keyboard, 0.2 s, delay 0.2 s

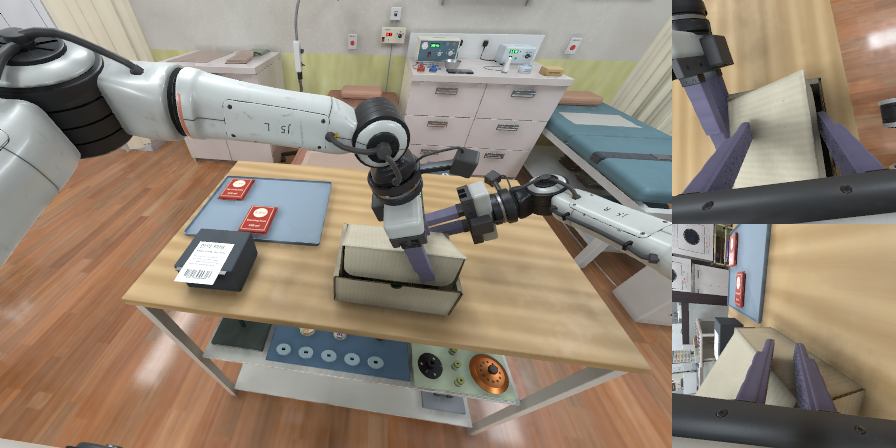R 171 406 407, -86 50 12, 50 87 -7, 26. L 162 349 300, 44 89 8, -14 15 -98, 85. Base. Head 11 43. Camera 1269, 0 68 73, 100 0 0

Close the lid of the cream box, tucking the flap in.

L> x1
